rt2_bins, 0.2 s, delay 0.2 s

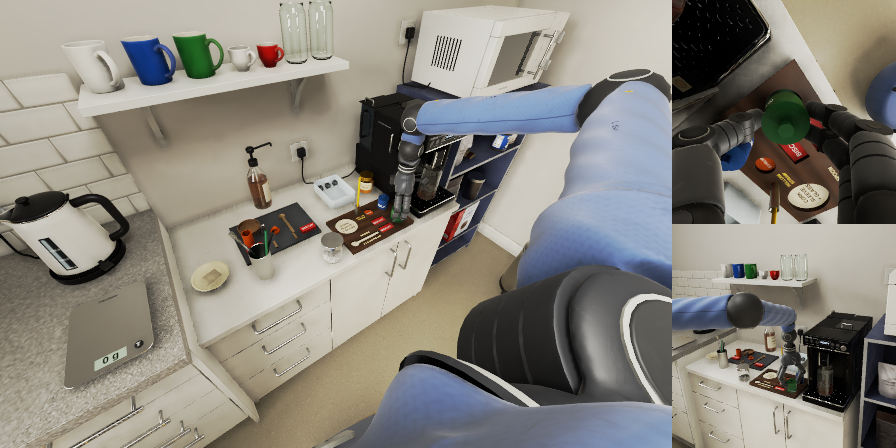R 635 -704 62, 0 0 -100, -76 65 0, 45, tips 0 -34 176, 15 34 178, -15 32 177. Base. Head -34 44. Camera 123 -57 743, 60 -41 -69, -57 -82 0

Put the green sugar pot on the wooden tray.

0 128 128 124 128 128 128 204 128 128 128 128 128 128 128 128 128 128 128 128 128 128
